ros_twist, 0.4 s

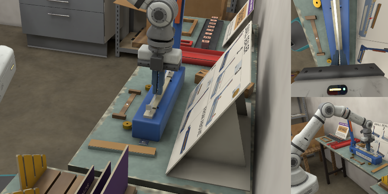R 647 -228 90, 0 0 -100, 94 -34 0, 4. Base. Camera 506 -1198 592, 10 88 -47, 100 -9 4

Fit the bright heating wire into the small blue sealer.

twist: {linear: {x: 0.001, y: 0.000, z: -0.022}, angular: {x: 0.00, y: 0.00, z: 0.00}}
gripper: {position: 0.000}
cmd_vel: {linear: {x: 0.000, y: 0.000}, angular: {z: 0.000}}
